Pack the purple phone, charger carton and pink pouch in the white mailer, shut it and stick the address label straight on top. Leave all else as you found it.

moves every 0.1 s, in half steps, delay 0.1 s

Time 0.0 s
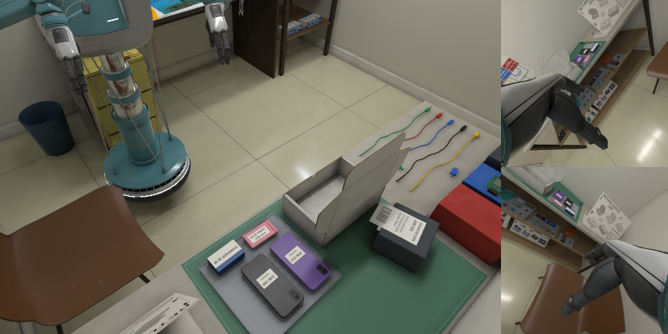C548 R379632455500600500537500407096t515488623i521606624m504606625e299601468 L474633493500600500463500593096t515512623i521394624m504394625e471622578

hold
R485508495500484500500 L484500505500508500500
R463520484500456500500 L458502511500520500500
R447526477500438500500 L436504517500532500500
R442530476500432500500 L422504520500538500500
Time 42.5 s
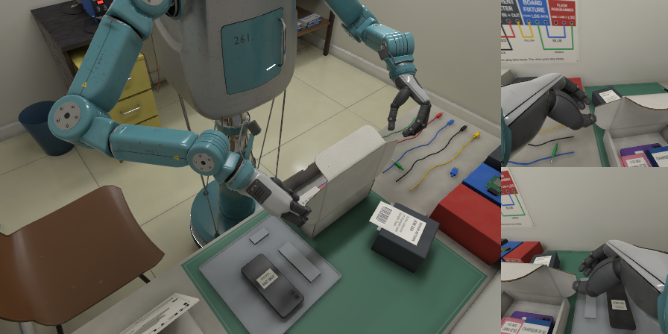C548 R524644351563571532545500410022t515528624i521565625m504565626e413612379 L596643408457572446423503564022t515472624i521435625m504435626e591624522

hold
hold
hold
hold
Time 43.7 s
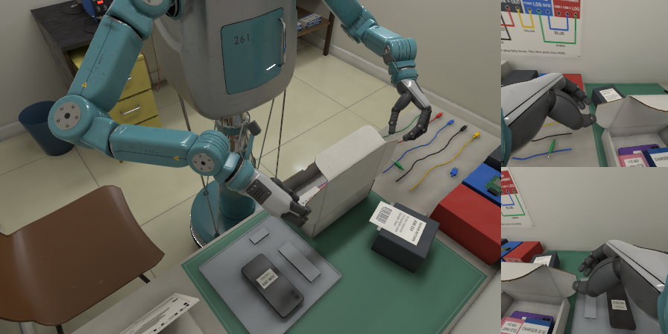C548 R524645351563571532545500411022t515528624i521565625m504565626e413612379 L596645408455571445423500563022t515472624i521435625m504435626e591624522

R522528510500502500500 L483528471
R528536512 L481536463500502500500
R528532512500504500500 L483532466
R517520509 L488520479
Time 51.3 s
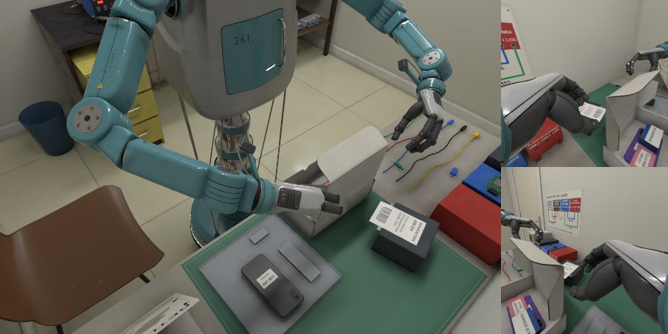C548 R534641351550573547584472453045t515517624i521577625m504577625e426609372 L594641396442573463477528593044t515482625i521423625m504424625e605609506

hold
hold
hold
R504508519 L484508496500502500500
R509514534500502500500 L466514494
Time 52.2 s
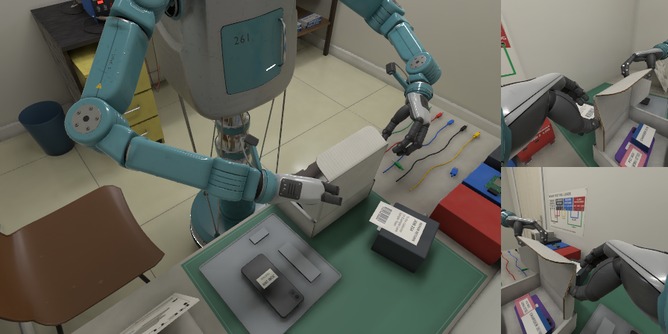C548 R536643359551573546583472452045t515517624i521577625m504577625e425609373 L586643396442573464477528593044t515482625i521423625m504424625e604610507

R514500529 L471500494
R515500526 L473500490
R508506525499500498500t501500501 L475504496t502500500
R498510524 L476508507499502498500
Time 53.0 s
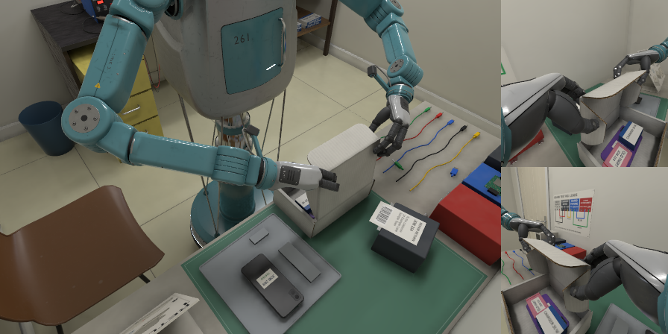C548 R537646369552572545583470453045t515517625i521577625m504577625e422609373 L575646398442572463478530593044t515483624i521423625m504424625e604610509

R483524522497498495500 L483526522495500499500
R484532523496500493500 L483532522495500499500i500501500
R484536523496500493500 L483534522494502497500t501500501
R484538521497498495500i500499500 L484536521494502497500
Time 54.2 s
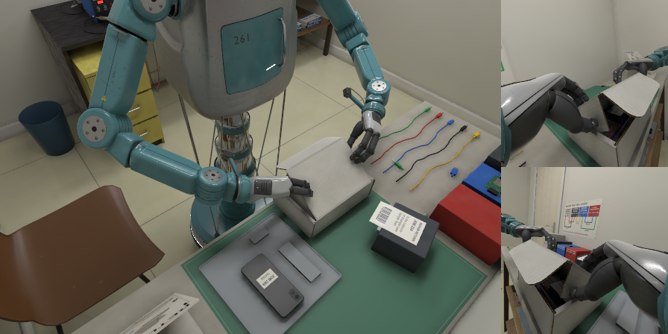C548 R527666378562567540578451461046t515516625i521576626m504579626e415629395 L569666410444567451484549586042t514481624i521426625m504422626e586629521

Rt500502499m500497499 L503504501500500500500
R500500500500500500500t500502500m500497500
Rm500496500 Lt500501500
Rt500503500i500498500m500499500
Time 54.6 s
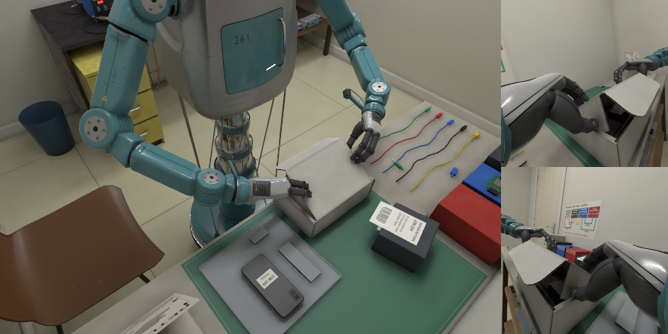C548 R527666378563567540578451461045t515517624i521576625m504578626e416630396 L569666410444567451484550585043t515482624i521425625m504422626e584630522

Rt501506500i500496500m500498500
Rt501505500i500497500m500499499
Rm500498499 Lt500501500i500499500m500502499
Rt500502500
Rt500501500m500498500
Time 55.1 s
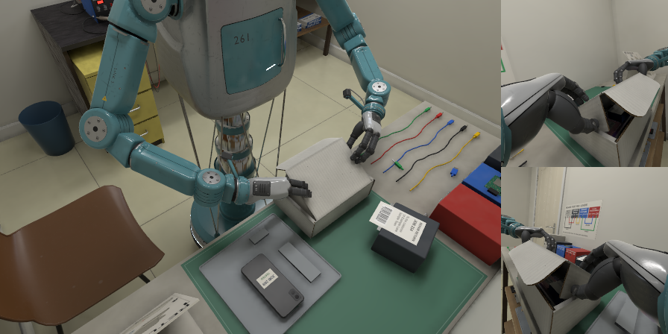C548 R527666378563567540578451461040t515520624i521574625m504577625e415630396 L569666410444567451484550585045t515482624i521424625m505422625e584630522

Rt501500500 L500500500m499503499
Rt500499500
Ri499500500 Lm499504499
Re504510511 Lm500504500
Re509522527 Lm500504500
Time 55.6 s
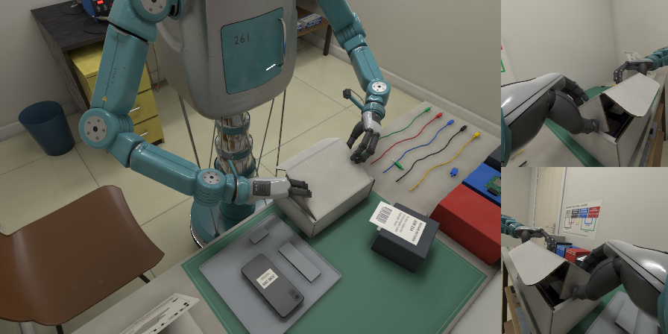C548 R527666378563567540578451461041t515520624i521574625m504577625e415630396 L569666410445567451484549586045t515483624i521424625m504422625e584630522

Re514528536 Lm500504500
Ri501500500m500499500e517530541
R497498499t501500500e518526538 Lm500504499
R481486483502500503500t501499500i501502500m501500500e496506514 Lm500505499
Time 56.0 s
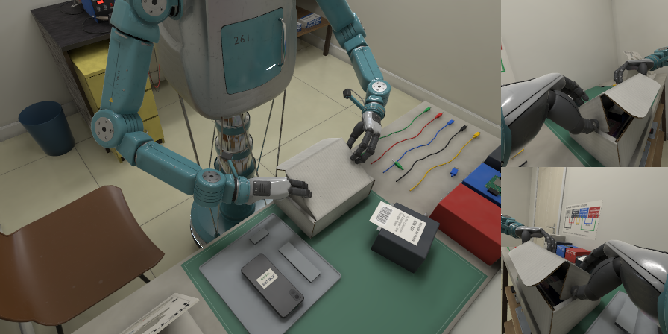C548 R527666378563567540578451461041t514519624i521574625m504577625e418635403 L569666410445567451484549585044t515483624i521424625m504423626e584630522

R464470470502504508500t501497500i500504500m500501500
R461452481504514514500t500495500i500505500m500503500
R468438505505522520500e431448473
R482438524503524521500e448460486
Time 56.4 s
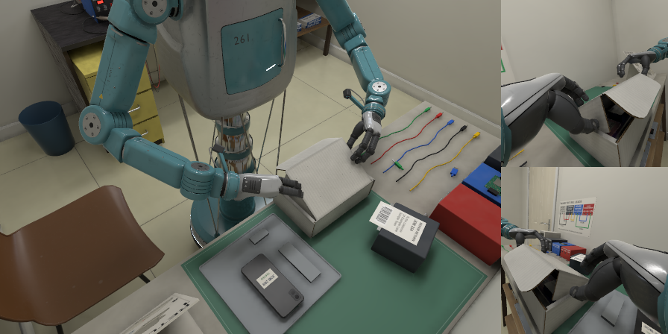C548 R520659374559571537579458455048t515516624i521578625m504578625e412632402 L570666410445567451484550585044t515483624i521424625m504424625e584630522

R496446537502524520500e475488505
R504454539502526520500e502518524
R518464543500528523500e540546541
R541478557496532528500
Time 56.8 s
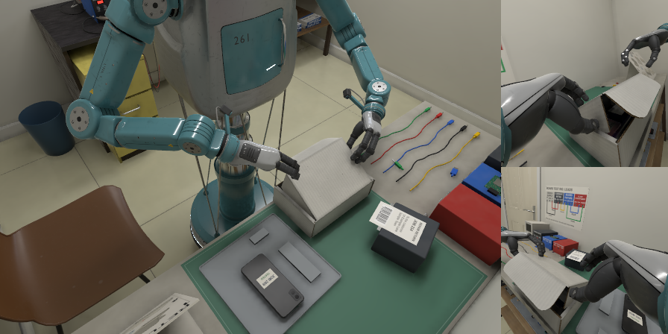C548 R519648382553580528575471440050t515514624i521579625m504579625e406629403 L569666410445567451484550585044t515483624i521424625m504424625e584630522

R562494563492534530500
R576510562489530529500
R579522560488524528500e633536545
R574526556486520524500e612514520
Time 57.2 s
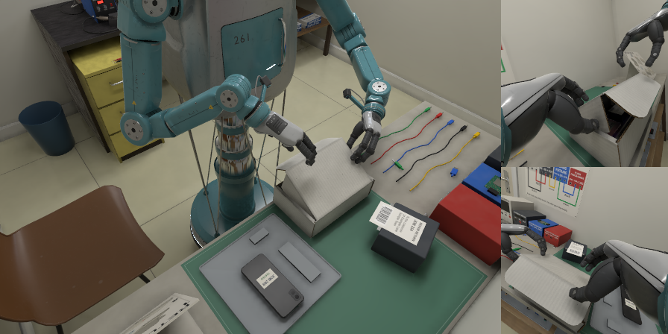C548 R532648395540591513564482425050t515514624i521579625m504579625e430643416 L570666410445567451484550585044t515483624i521424625m504424625e584630522

R556528544488516519500e575502502
R528534523
R509532507497502502500 L511498498501506495500
L533490490501518481500
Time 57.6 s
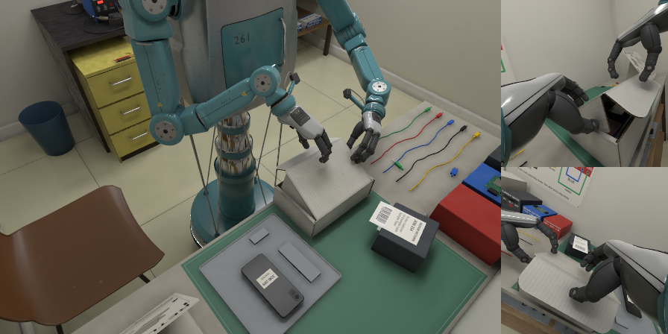C548 R541655402531595503559484421050t515514624i521579625m504579625e446645418 L570666410444567451485550586044t515483624i521424625m504424625e584630522

R500504500 L549486473499528470500
L543490454498534464500m499500500
L527496440498538462500m500497500
L519500433499538459500
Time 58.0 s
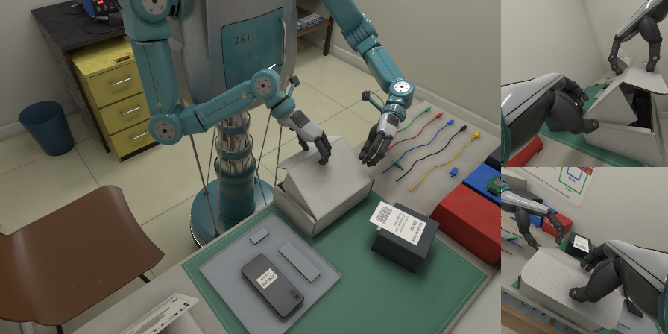C548 R542656402531595502559483421050t515514624i521579625m504579625e445645419 L578665403452579462515551585042t515483624i521424625m504427625e590627511

L517504430499536459500e515466391
L511508428499536459500
Rt501500500 L496514430499536459500
L469530435500536461500
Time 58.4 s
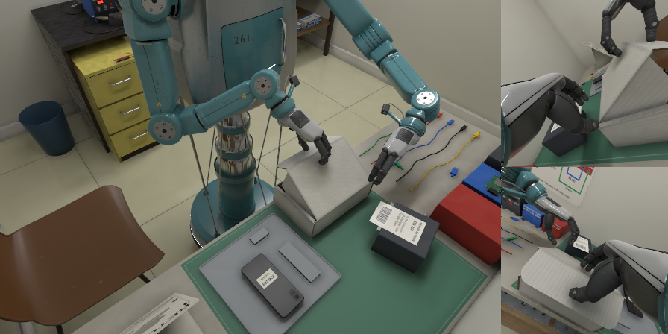C548 R541656402531595502559483421050t515514624i521579625m504579625e445645419 L581666388468591472552542574044t515483624i521424625m504424625e592621487

L452540442499530466500
Rt500501501 L446542455499522475500
L452538473500514484500
L462532490499506491500
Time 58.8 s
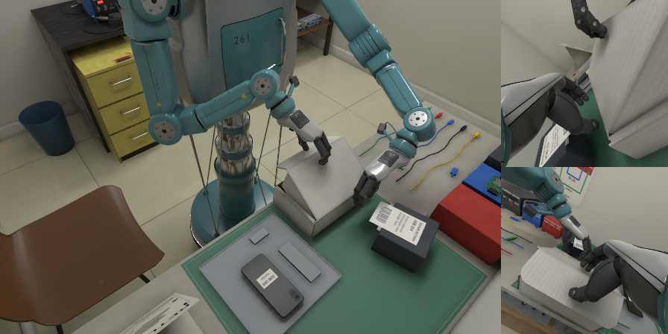C548 R541656402531595503559483421050t516514625i521579625m504579625e445645419 L572675377483596477574528561044t515483624i521424625m504424625e585617468

R502504499495500496500 L475522501
R504512495485500486500
R505520493480500482500t500501499 L498504501
R506524490481500483500t500501499
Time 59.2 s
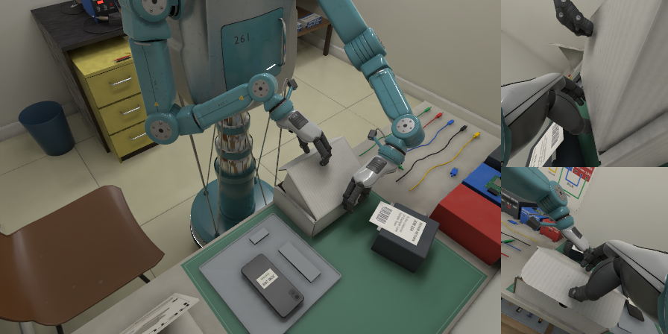C548 R542657401536593496557474422050t515514625i521579625m504579625e443645420 L568679377485596476576526560044t515483624i521424625m504424625e581618467

R507524489486500487500 Li500500501m500499501
R509526488489500490500 L500500500i501500501
R507528491488500488500t499501500
R501530497485500486500
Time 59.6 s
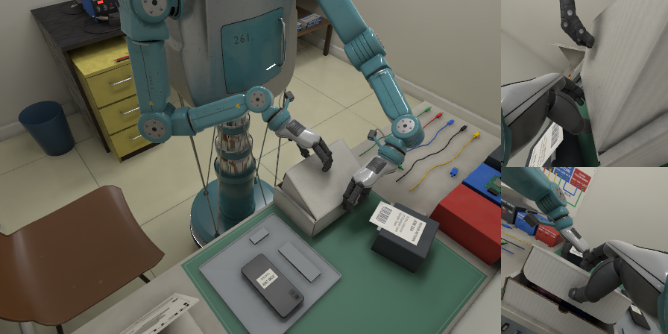C548 R544662399544589487555462425051t516513624i521579625m504579625e438645422 L568679377485596476576526560045t515483624i521423626m504423626e581619467

R497530502481500483500e470500520
R495530503479498480500t499503500e470500527
R494528506483498482500e477500528
Re488500516
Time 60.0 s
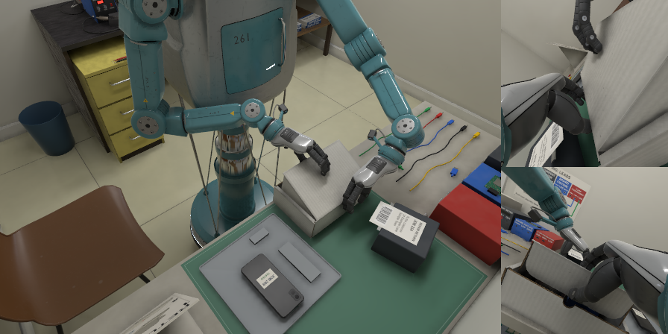C548 R543668399555580476549446432052t515513624i521579625m504580625e432646426 L568679377485596476575526560045t515483624i521423626m504423626e581618467

Rt499503500
Rm500498500 Li500501499
Rt499504500
Rm500497500
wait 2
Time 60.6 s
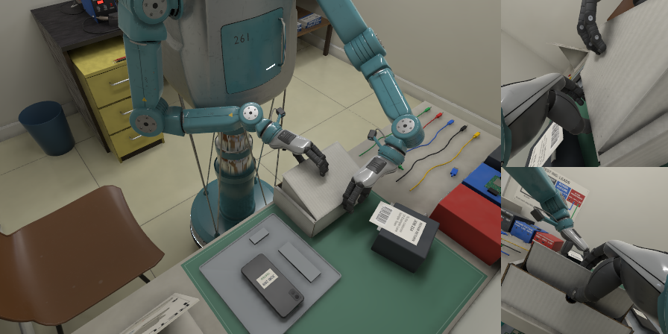C548 R543668399557578475548443433051t515514624i521579625m504581626e430646428 L568679377485596476575526560044t515483624i521424625m504423626e581618467

Rm500496499
Li501499500
hold
Rt499504500m500496499
R500500500505500504500t499498500i500506500m499502500 Li500500501
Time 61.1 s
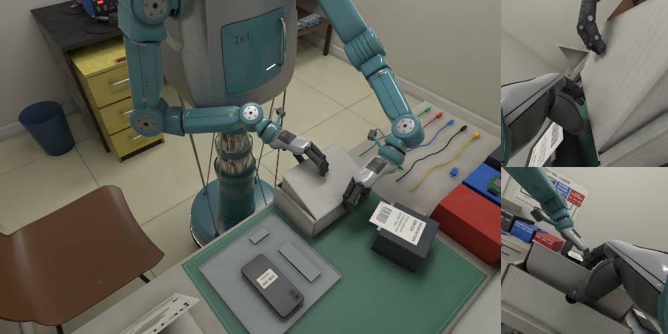C548 R543668399557578475548443433051t515514624i521579625m504581625e430646428 L568679377485596476576526560044t515483624i521424625m504423626e581618467

R496496505514502515500t499496500m499503500 L498500504
R493492509524502525500t499496500m500503500 L496500505500502500500
R495490512528502528500t499497500m500502500 L497502506
R496492509527502526500 L500488504t500495501i500506500m500506500
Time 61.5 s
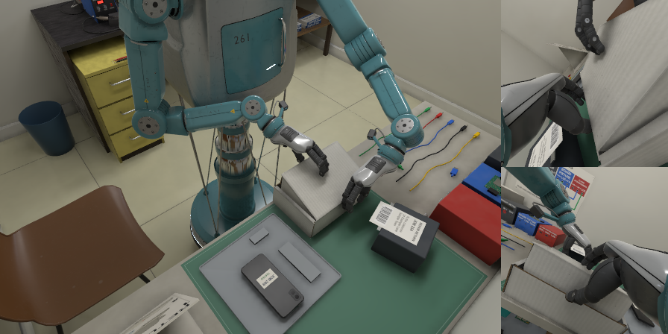C548 R542667401547587484554458427061t514509624i521584625m504586625e432646426 L567679378485596477576526560045t515483624i521423626m504423626e581619467

R498494508525500523500t500499500 L508460502t500490500
R499500505524500521500t501500500m500496500e532498475 L514440496501510490500t500495500i500507499m500506499
R498506504526500520500e531494461 L516436491503526473500t500495500i500506500m500506500
R498512501524500518500m500493499e526492462 L512446488503538461500t500498499i500503499m500502499
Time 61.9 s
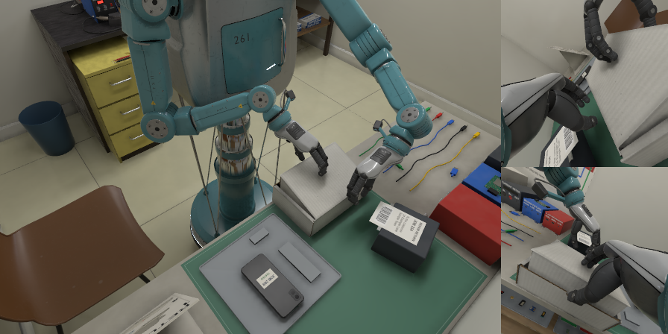C548 R541667403532595501558481421064t515508624i521585625m504590625e439646422 L569670378489597478580522555031t515476624i521430625m504430625e585616468

R498516501519500512500m500493499e517496478 L509458488504544456500t501490498i500507499m500503499
R499518503512500509500m500493499e511498491 L506472490506546455500t500501500i500501500m500501500
R499518503510500508500m500495500 L506480490505544453500t500495499i500504499m500503500
R498516501509500507500 L504486491505544453500t499503501i500498501m500500501
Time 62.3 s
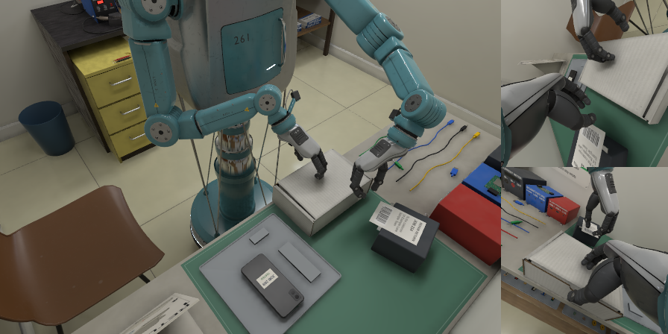C548 R540670404523597512559496420061t515508624i521585625m504584624e443645417 L572662375515597480596491526023t516471624i521435625m504433625e586605459

L501492490506544455500t500498500i500501500m500501500
R499494494501496502500t500505500i500495500m500495501 L498498489506546455500t500502501i500498501
R497472483498486501500t500510500i500489500m500490501 L498504489505546453500
R495460468496470500500t500512500i500488500m500489501 L497510488505544453500e470478473
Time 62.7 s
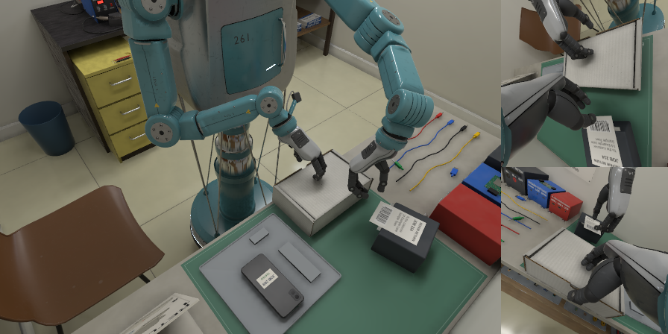C548 R540670403520597515562500421056t515510625i521582625m504580625e444644416 L573660373539588473590457493022t515472624i521435625m504434625e581598451

R492470458491452501500t500511500i500488500m500488500 L496516489503544454500
R491482452489438502500t500510500i500488500m500488500 L496518489504542456500
R491488452489434502500t500510500i500495500m500494500 L497518490505540460500
R491488452488434500500t500506500i500495500m500496500 L499512494503530470500
